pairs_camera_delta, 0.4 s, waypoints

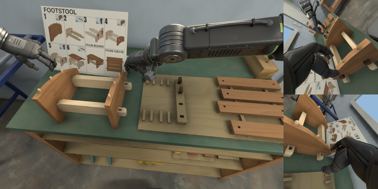R -21 -69 500, -4 51 86, -81 -52 26, 37, tips 13 6 105, 13 73 105, 5 36 62, -8 34 56, -18 33 50. L -332 -92 476, 3 43 90, -100 3 2, 43, tips 12 -11 104, 20 -66 105, 6 -67 105, -8 -34 51, -18 -34 47. Base. Head -4 51. Camera 1274, 0 -62 -79

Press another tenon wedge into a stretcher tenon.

R: position x=+53 y=+4 z=+25 rotation rx=-4.2 ry=+7.6 rz=+17.7 grip=+1 thumb thumb_x=+0 thumb_y=+0 thumb_z=+0 index index_x=+0 index_y=+1 index_z=+0 middle middle_x=+0 middle_y=+0 middle_z=+0 ring ring_x=+0 ring_y=+1 ring_z=+0 little little_x=+0 little_y=+0 little_z=+0 | L: position x=-50 y=-9 z=+1 rotation rx=-5.1 ry=-11.1 rz=-16.1 thumb thumb_x=+0 thumb_y=+0 thumb_z=+0 index index_x=+0 index_y=+0 index_z=+0 middle middle_x=+0 middle_y=+0 middle_z=+0 ring ring_x=+0 ring_y=+0 ring_z=+4 little little_x=+1 little_y=+0 little_z=+2 | base forward=+0 left=+0 turn_left=+0.0
